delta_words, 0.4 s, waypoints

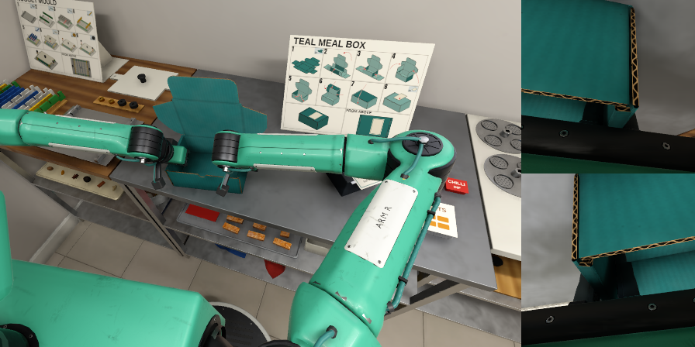R -73 621 490, 7 88 47, -98 -2 17, 16. L -278 636 523, 7 89 44, -99 0 16, 9. Base. Camera 1521, -3 80 59, 100 3 0

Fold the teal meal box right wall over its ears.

R right 3 down 21 cw 1 tipright 1 close 9 L left 3 down 6 away 1 tipaway 1 close 3 B500500500
